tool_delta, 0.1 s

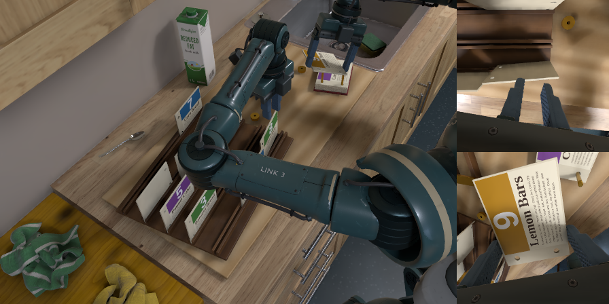R 192 724 892, -27 94 -23, 96 29 6, 89. L 40 734 750, 1 100 1, 66 -1 75, 24. Base. Camera 878, -6 76 65, 100 8 0

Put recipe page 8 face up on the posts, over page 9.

R536521495490507513494 L500500505501500473500 B500500500
